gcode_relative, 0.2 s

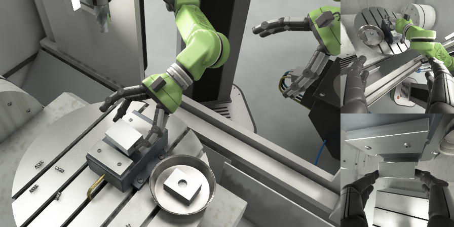R 616 -394 126, 41 -79 -46, 85 51 -11, 67, tips 19 -41 146, 18 41 149, -18 65 146, -18 -64 147. L 584 -68 254, -12 -71 -69, -91 -20 36, 126, tips 18 74 147, 18 -74 147, -18 -74 147, -18 74 147. Camera 1076 -372 742, -62 10 -78, 16 99 1

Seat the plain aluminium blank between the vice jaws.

T1 G91 G1 X-4.6 Y0.3 Z-8.2 A-1.3 B-3.2 C2.8 S51.7
